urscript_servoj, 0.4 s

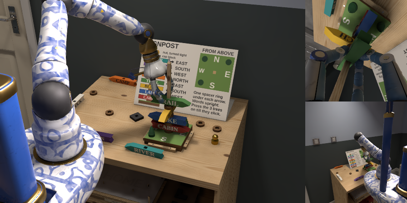R joints -31 49 -61 106 31 47 -39, 484 -177 935, -7 -32 -94, 100 -3 -6, 16, tips 0 -24 146, 6 11 142, -5 11 142. Torso joints 558. Base. Camera -708 -616 1666, 80 32 -51, 37 -93 -2
servoj([-0.5481, 0.8566, -1.0667, 1.8530, 0.5477, 0.8213, -0.6762])
rq_move(226)
set_thumb([0.000, -0.024, 0.146])
set_index([0.006, 0.011, 0.142])
set_middle([-0.005, 0.011, 0.142])
set_torso([0.558])
set_base([0.000, 0.000, 0.0000])

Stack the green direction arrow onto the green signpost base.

servoj([-0.5407, 0.8644, -1.0503, 1.8629, 0.5618, 0.7968, -0.6823])
rq_move(216)
set_thumb([0.000, -0.026, 0.147])
set_index([0.010, 0.013, 0.142])
set_middle([-0.008, 0.012, 0.142])
set_base([0.000, 0.000, 0.0002])
